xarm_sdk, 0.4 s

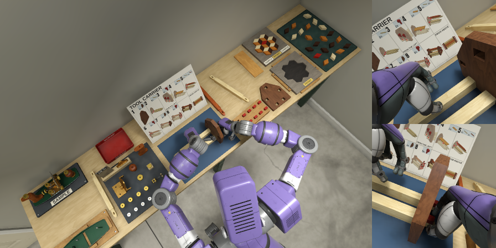R 526 -270 42, 0 26 -97, 100 -5 -2, 15, tips 15 26 124, 15 68 125, 7 44 70, -10 41 65. L 578 -127 81, -4 -9 -100, -99 11 3, 30, tips 15 -24 124, 24 -69 125, 6 -70 125, -10 -40 67. Base. Camera 224 85 1349, 33 -16 -93, -60 -80 -8
right.set_servo_cartesian([526.0, -270.3, 42.2, -179.0, -15.1, 86.7])
right.set_gripper_position(129)
right.move_thumb(14.9, 26.0, 123.9)
right.move_index(15.1, 67.6, 125.3)
right.move_middle(6.6, 43.7, 70.2)
right.move_ring(-9.9, 40.5, 64.9)
left.set_servo_cartesian([577.5, -127.4, 81.5, 178.3, -5.4, -96.2])
left.set_gripper_position(266)
left.move_thumb(15.2, -24.3, 124.1)
left.move_index(23.9, -69.2, 125.0)
left.move_middle(6.2, -69.6, 125.2)
left.move_ring(-9.7, -40.0, 66.5)
base.move(0.0, 0.0, 0.0)

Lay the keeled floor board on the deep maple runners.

right.set_servo_cartesian([525.6, -298.1, 69.7, -179.0, -15.0, 86.7])
right.set_gripper_position(127)
right.move_thumb(15.3, 26.1, 123.9)
right.move_index(15.5, 66.8, 125.3)
right.move_middle(6.6, 43.5, 72.9)
right.move_ring(-9.9, 40.6, 65.0)
left.set_servo_cartesian([577.5, -127.4, 81.4, 178.3, -5.4, -96.2])
left.move_thumb(15.0, -24.3, 124.0)
left.move_index(23.7, -69.4, 125.2)
left.move_middle(6.2, -69.6, 125.1)
left.move_ring(-9.8, -39.9, 66.6)
base.move(0.0, 0.1, 0.0)
